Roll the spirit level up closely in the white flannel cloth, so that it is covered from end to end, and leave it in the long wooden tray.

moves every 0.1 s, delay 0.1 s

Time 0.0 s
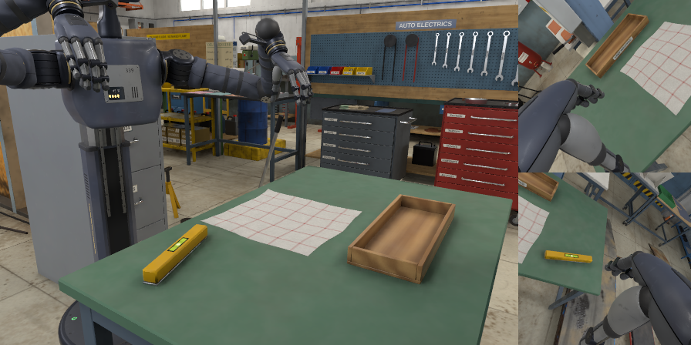C516 R416514456500600500563500422096t515488623i521606624m504606625r487607622l472604602e329502463 L521531542500600500437500578096t515512623i521394624m504394625r487393622l472396602e509530626

hold
B505500500
B516500500
B531500500
B544500500
B553500500
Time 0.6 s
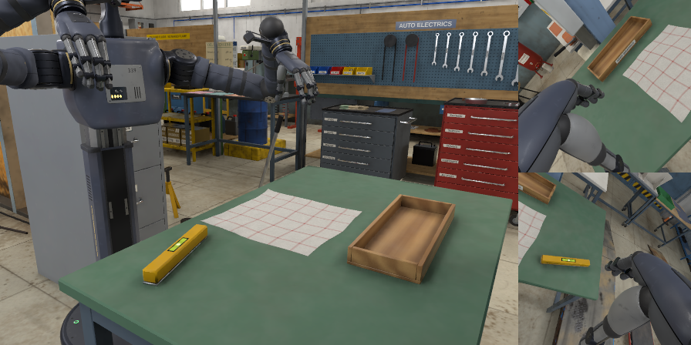C516 R421513450500600499563499422096t515488623i521606624m504606625r487607622l472604602e333502458 L525530536500600499437501578096t515512623i521394624m504394625r487393622l472396602e513530620

B556500500
R500500500 B554500500
B546500500
B533500500
B518500500
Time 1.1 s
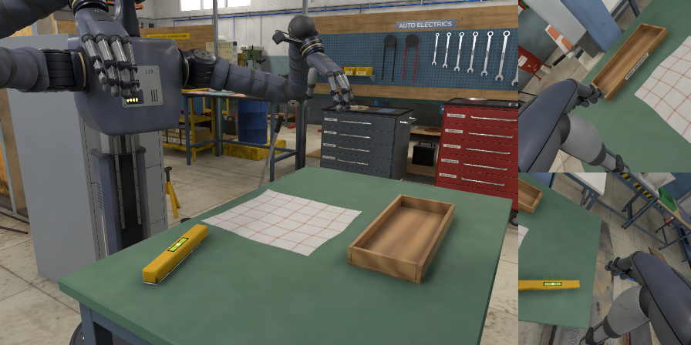C516 R440514427500600500563500422096t515488623i521606624m504606625r487607622l472604602e351502436 L544531513500600500437500578096t515512623i521394624m504394625r487393622l472396602e531530598

hold
hold
hold
hold
hold
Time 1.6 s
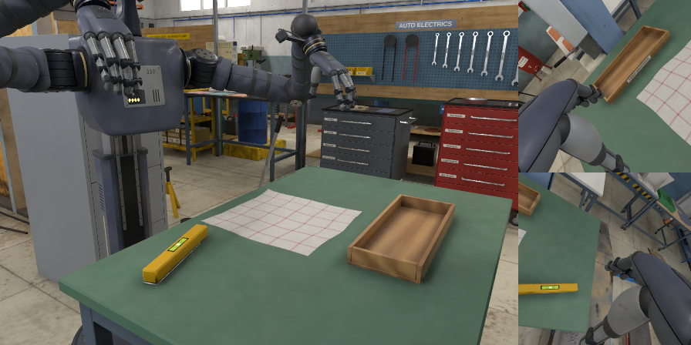C516 R440513426500600500563500422096t515488623i521606624m504606625r487607622l472604602e354502433 L545530512500600500437500578096t515512623i521394624m504394625r487393622l472396602e534530595

hold
hold
hold
R504512500500496500500t500504501i500498501m500499500r500497500l500498501
R509525498500492500500t500514503i500493502m500496500r500494500l500496502
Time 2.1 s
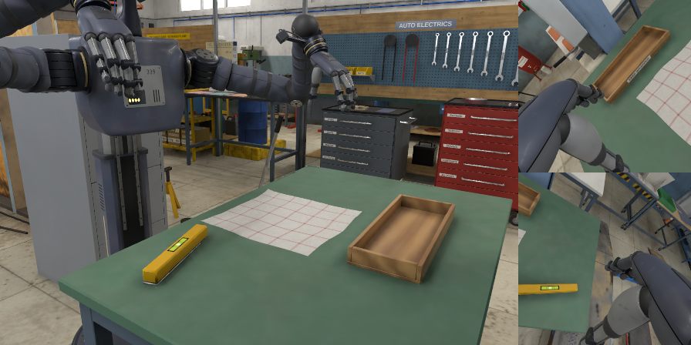C516 R441514425500600500563500423096t515488623i521606624m504606625r487607622l472604602e354502433 L545531512500600500437500578096t515512623i521394624m504394625r487393622l472396602e534530595

R511531497500491500500t500504501i500496501m500495500l500497501
R511531497500491500500t500505501i500497501m500499500r500495500l500496502
R510531498500490500500t500517502i500491502m500496501
R510530498500490500500t500502499i500496500m500495500r500495500l500496502
R511530498500491499500i500499499
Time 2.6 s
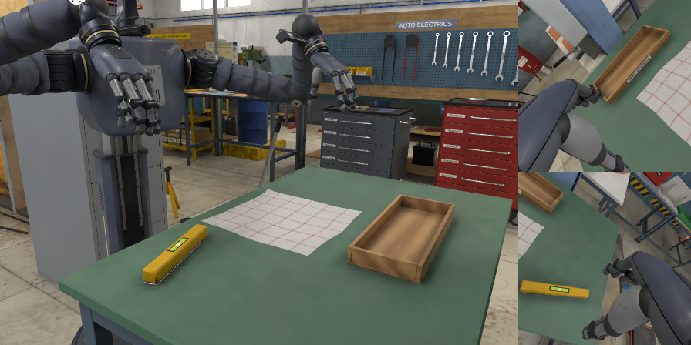C516 R447531424499600500576500435078t515505627i521595627m504601626r488598622l472598605e353509433 L545531512500600500437500578096t515512623i521394624m504394625r487393622l472396602e534530595

R511531498500491499500t500494498i500502498m500496499r500495500l500496502
R511531498500490500500t500500499i500499499m500495500
R511530498500490500500t500505500i500496500m500495500r500495500l501496502
R511530498500490500500i500495500m500495500
R510531498500490500500t500505500i500495500m500495500r500495500l500495502
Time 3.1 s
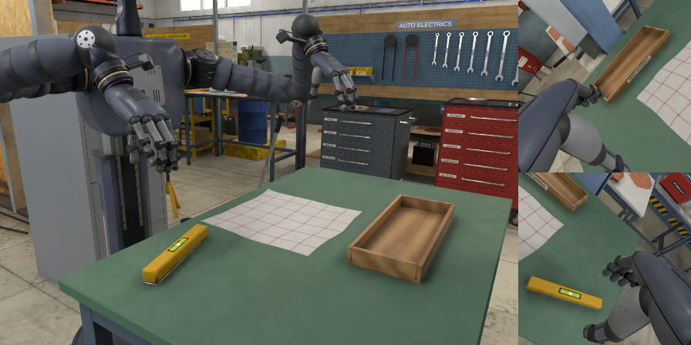C516 R453547423500600500587500450075t515503624i521593625m504593625r488591622l472593608e353517433 L545531511500600500437500578096t515512623i521394624m504394625r487393622l472396602e534530595

R510531498500491499500t500504500i500496500m500495500r500496500l500496501
R511530498500491499500t500505500i500495500m500495500r500495500l500495501
R511530498500490500500t500504500i500495500m500495500r500496500l500497500
R511530498500490500500t500504500i500495500m500495500r500495500l500496500
R510530498500491500500t500504500i500495500m500495500r500496500
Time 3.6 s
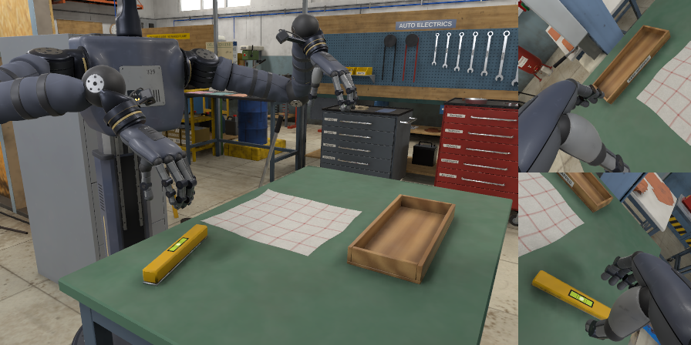C516 R458562422500600500594500465062t515509624i521586625m504586625r488585622l473586610e356524433 L545531511500600500437500578096t515512623i521394624m504394625r487393622l472396602e534530595

R510527498499492499500t500507500m500498500l500498500
R506517499499495499500t501520497i500490499m500495499
Rt500504500i500497500m500498500
R499500500500500500500t500494500i500501500m500500501
R499499500
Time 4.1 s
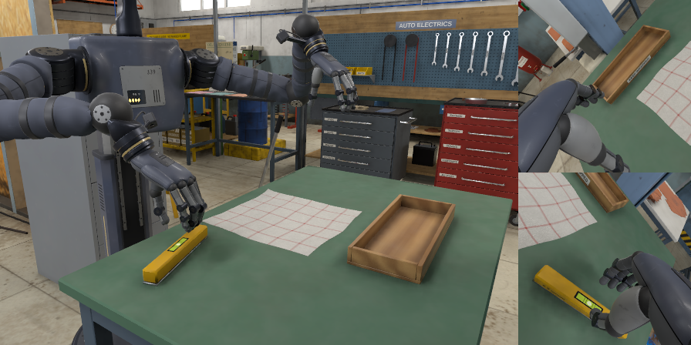C516 R462573421500600500597500476039t516524623i521576625m504579625r488581622l473583609e359529434 L545531511500600500437500578096t515512623i521394624m504394625r487393622l472396602e534530595

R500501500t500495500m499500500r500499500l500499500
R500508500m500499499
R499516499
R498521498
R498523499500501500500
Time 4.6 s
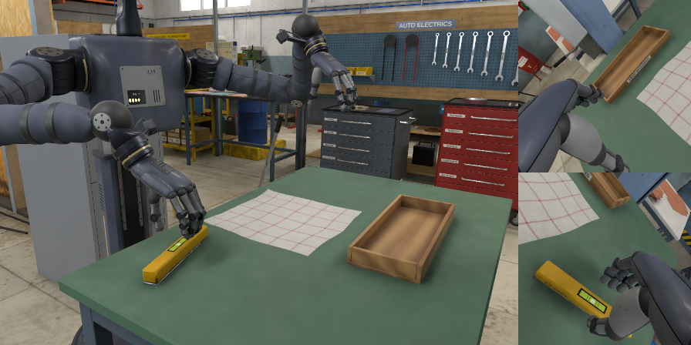C516 R462577421500600500597500476051t515514624i521580625m504579625r488580622l473582610e359530434 L545531512500600500437500578096t515512623i521394624m504394625r487393622l472396602e534530595

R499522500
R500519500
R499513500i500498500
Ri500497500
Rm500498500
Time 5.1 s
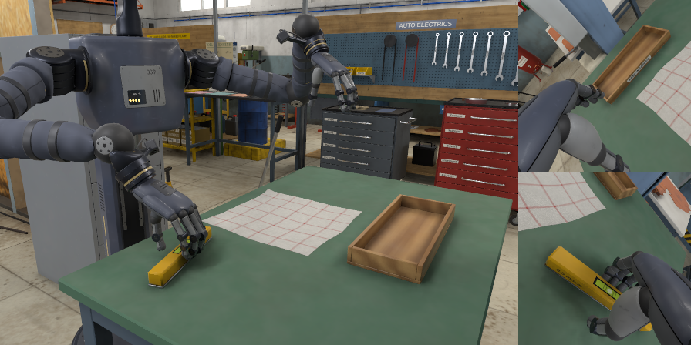C516 R462587420500600500597500475052t515514624i521582625m504581625r488580622l473582610e359534435 L545531511500600500437500578096t515512623i521394624m504394625r487393622l472396602e534530595

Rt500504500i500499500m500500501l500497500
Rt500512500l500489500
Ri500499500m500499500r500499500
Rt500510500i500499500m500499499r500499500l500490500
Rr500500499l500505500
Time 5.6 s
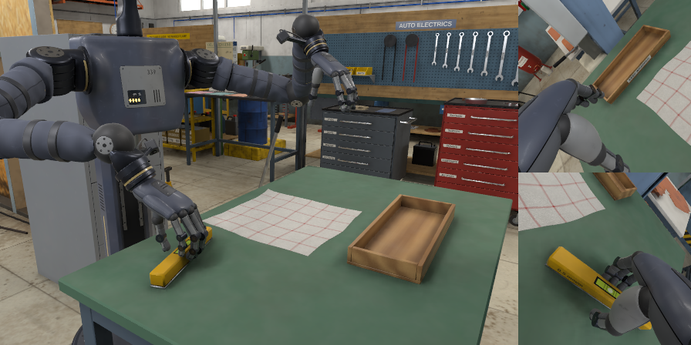C516 R462587420501600499597499475045t515523624i521584625m504583626r488582622l472574610e359534435 L545531511500600500437500578096t515512623i521394624m504394625r487393622l472396602e534530595

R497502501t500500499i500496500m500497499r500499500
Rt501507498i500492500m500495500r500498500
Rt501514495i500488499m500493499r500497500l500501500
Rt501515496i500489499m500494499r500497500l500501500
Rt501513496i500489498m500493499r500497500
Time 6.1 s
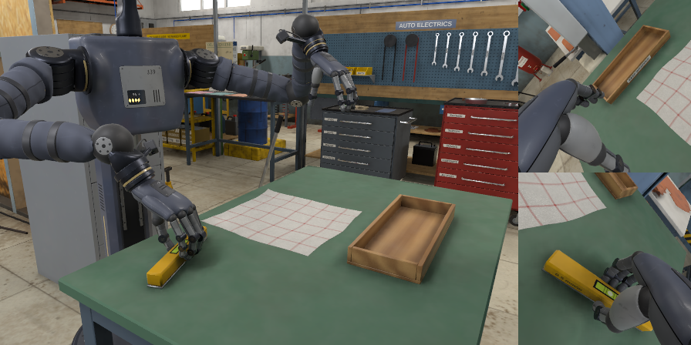C516 R461587420500600500597500475026t516536621i521577625m504578625r487580621l472578610e359535436 L545531511500600500437500578096t515512623i521394624m504394625r487393622l472396602e534530595

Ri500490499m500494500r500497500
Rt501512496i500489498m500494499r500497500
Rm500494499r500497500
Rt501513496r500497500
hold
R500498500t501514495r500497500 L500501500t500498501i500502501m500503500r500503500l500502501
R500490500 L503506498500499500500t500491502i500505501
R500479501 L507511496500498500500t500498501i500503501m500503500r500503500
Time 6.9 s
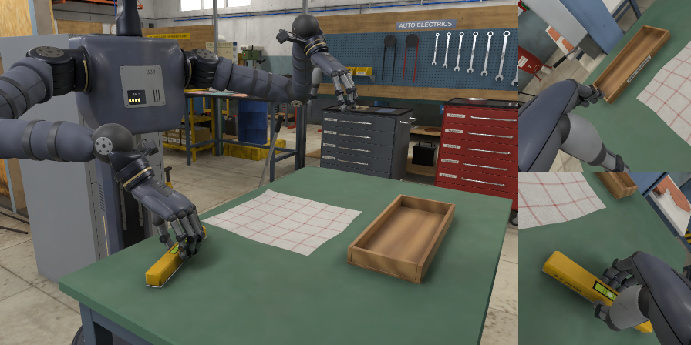C516 R461587420500600500597500475024t516536622i521575625m504575625r487575622l472579610e359534435 L545531511500600500437500578096t515511623i521395624m504394625r487394622l472396603e534530595

R504466504 L508514495t500493501i500503501r500503500l500502501
R510460509500501500500 L508514495500498500500t500485502i500508502m500504500r500505500l500504502
R521469519500504500500 L508513495t500498500i500504500m500501500l500501501
R531483529500505500500 L509514495500498500500t500491501i500505501m500504500r500505500l500504502
R536494534500506500500 L508515495500498500500t500504499i500498499l500498499
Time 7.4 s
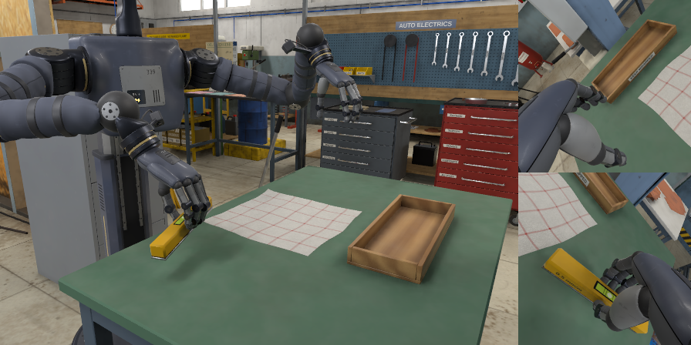C516 R466572424500600500596500473024t516536622i521575625m504575625r487575622l472579610e363529434 L549538509500600500435500576081t515498626i521404627m504399625r488401622l472400605e533533595

R537497534500506500500 L508514495499498499500t500501499i500501499m500505500r500505500l500502501
R536498535500506500500 L508513496500498499500i500500499m500505500r500504500l500502501
R536499535500506499500 L508513495500498500500t500499499i500502499m500505500r500505500l501507503
R536499534499507499500 L507514495500498500500t500497500i500503500m500505500r500504500l501507503
R537499533499507500500 L508514495500498500500t500496500i500504500m500505500r500505500l500507503
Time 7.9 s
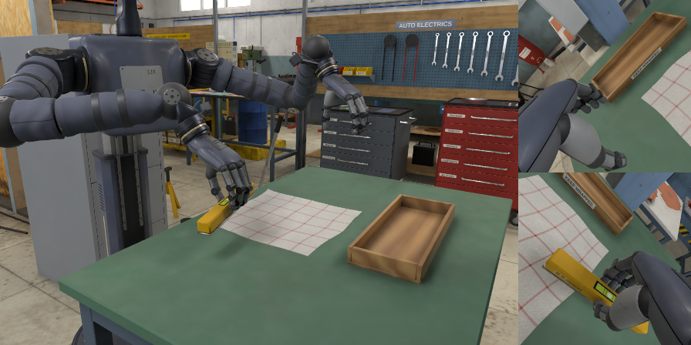C516 R486571443500600500593500462024t516536622i521575625m504575625r487575622l472579610e384531436 L554545506500600500432500573078t515499625i521405626m504406625r488408622l472404607e532536594

R537498534500506500500 L508514495500498500500t500496500i500505500m500505500r500504500
R536498535500506500500 L508513495499498500500t500497500i500504500m500505500r500505500l500505501
R535499534500506500500 L507513495499498500500t500497500i500504500m500505500r500504500
R534501533500506499500 L507513495500498500500t500496500i500505500m500505500r500505500l500503500
R529508527499505499500 L508514495500498499500m500505500r500504500l500503500
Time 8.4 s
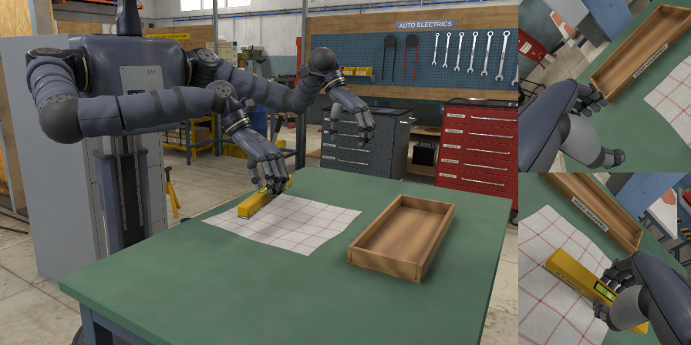C516 R504571459499600500588501452024t516536622i521575625m504575625r487574622l472579610e408530445 L558552503500600500430500571067t515494625i521411626m504413625r488414621l472413610e531539593

R522517521499504500500 L508514495500498499500t500496500i500504500m500505500r500505500l500504500
R511522511 L507514495500498500500t500496500i500505500m500505500r500504500l500503500
R503520504t500515495m501494499r500497499 L507513494500498500500t500492500i500505500m500505500r500505500l500503500
R499512500 L507513494t500496500i500505500m500505500r500504500l500503500
L507512495500498500500t500496500i500505500l500503500
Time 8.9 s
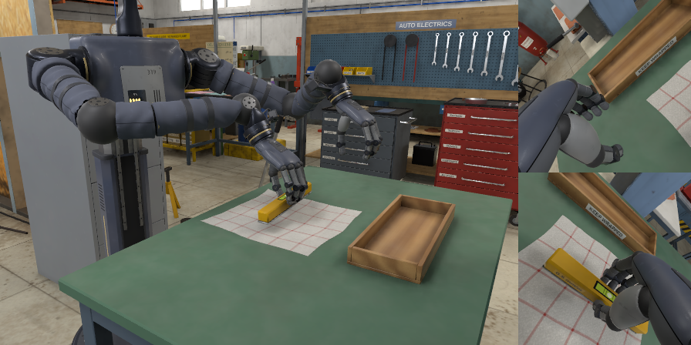C516 R516580470499600500584500446024t516535622i521575625m504575625r487574622l472579610e419533454 L563561500500600500427500568051t515487625i521420625m504422625r488422622l472419610e531542590

Rt500517494i499489499r500498500 L504507498t500496500i500502500m500501500l500503500
L501502500t501484497i500508499m500504499
Lt500498500i500502500m499500500
Lm500499500
hold
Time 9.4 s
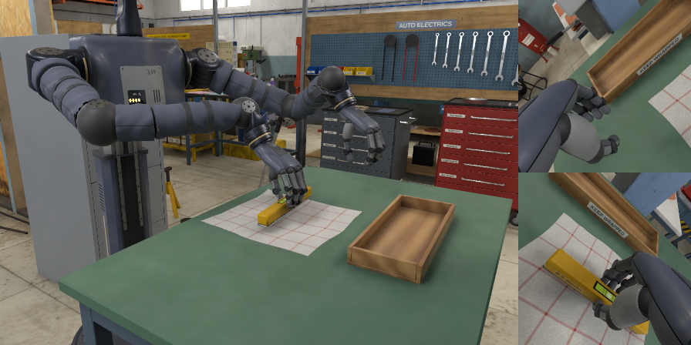C516 R516581470500600500584500446024t516536623i521575626m504574625r487574622l472579610e419534454 L565564498500600500425500567033t516475623i521428625m504427625r488424622l472423610e530543589

hold
R498505504e499507502
R497511507
R498513506
R499511503t500513495i500491498m500495499
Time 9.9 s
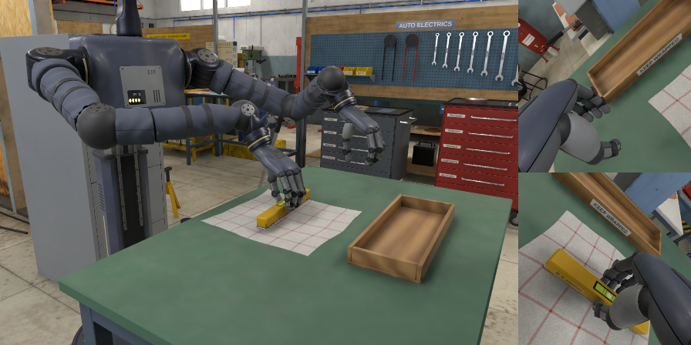C516 R515584471500600500584500446024t516536623i521575626m505574625r487574622l472579610e418536455 L565564498500600500425500567041t515481625i521426625m504425625r488424622l472423610e530543589

R499508502t500504499i500497500m500498500r500499500
Rt500499500i500501500m500501500r500501500l500501500
R499501500t500498500i500502500m500502500r500503500l500503500
Rt500497500i500503500m500504500r500504500l500504500
Rt500497500i500504500m500505500r500505500l500505500
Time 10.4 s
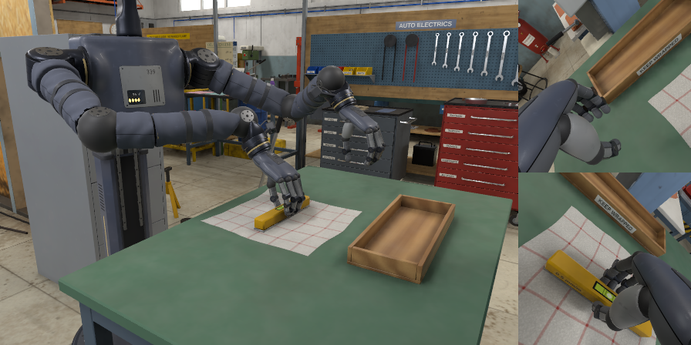C516 R515587472500600500584500446028t516533623i521576626m504575625r487575622l472581610e418538456 L565564499500600500425500567041t515481625i521426625m504425625r488424622l472423610e530543589

Rt499484501i500507500m500508500r500507500l500508499
Rt499484501i500503500m500504500r500503500l500504500
Rt499487501i500500499m500499500l500499500
Rl500498500 L500500500
Rt500497500i500499500l499498500
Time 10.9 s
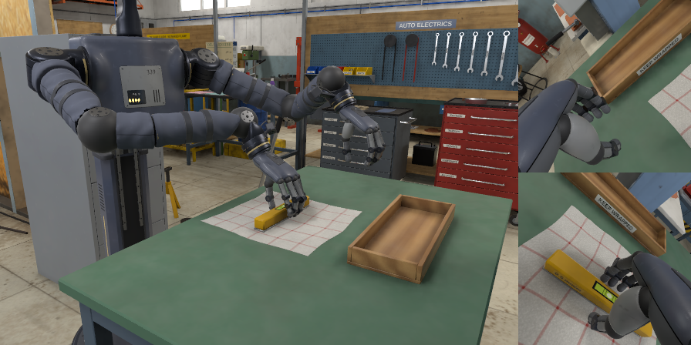C516 R515587472500600500584500446050t515517624i521581626m504582626r487582622l472588610e418538456 L565564499500600500425500567041t515481625i521426625m504425625r488424622l472423610e530543589

Rl499499500
Rl500498500
Rt500499500l501498500
Rl501498500
R500498500
R500491500
R500482499t500501500m500499500r500499500l500499500
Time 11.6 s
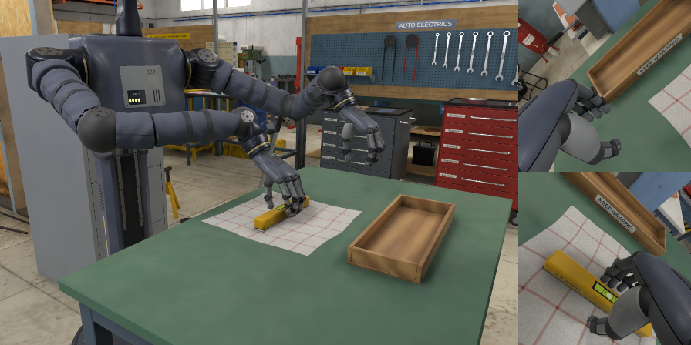C516 R515587472500600500584500446052t515514624i521580626m504580626r487581622l473584609e418538456 L565564499500600500425500567041t515481625i521426625m504425625r488424622l472423610e530543589

R501475491i500499500
R502473482500501500500i501500500r500498500l500498500 L498501498
R504482469500502500500t500506500i500497500m500498500 L493506488
R505494458500502500500t500503500i500497500r500497500l500498500 L488511478
R505500452501502500500t500506499i500496499m500497499 L485514472500500499500
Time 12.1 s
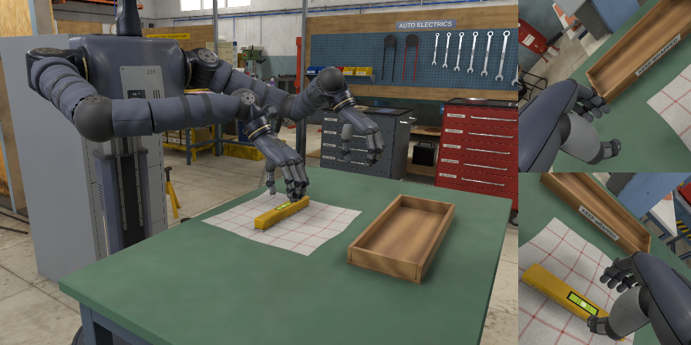C516 R516575465500600499584500445049t515515624i521579626m504579626r487580622l473581609e418531453 L564565497500600500426500567041t515481625i521426625m504425625r488424622l472423610e530544587

R506500452500503499500t500501500i500498500m500498500r500497500l499498500e498499498 L485515471
R506500454500503499500t500506500i500497500m500498500l499498500 L485514472
R505500458500502500500t500499500i500499500r500498500l500498500 L485513474
R505499463499502500500t500505500i500497500m500498500 L487511478
R504500472t500497500i500500501m500499500l500499500 L490509483
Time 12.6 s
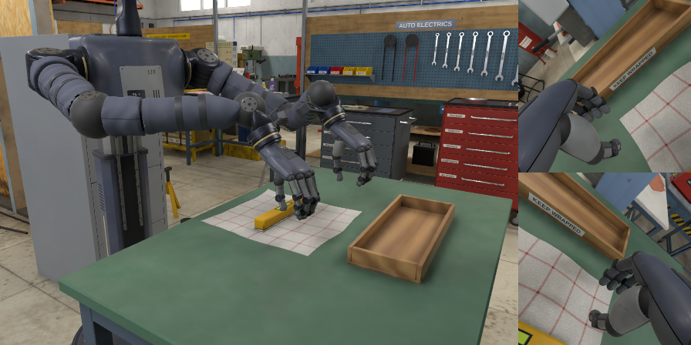C516 R519575439500600500581500441039t515521624i521575625m504576625r487576622l472578609e418529452 L556573482500600500426500567041t515481625i521426625m504425625r488424622l472423610e527549575

R502500484i500501500 L495505491
R500499496500501499500i500501500
R500499501
hold
R500502500 L500501500
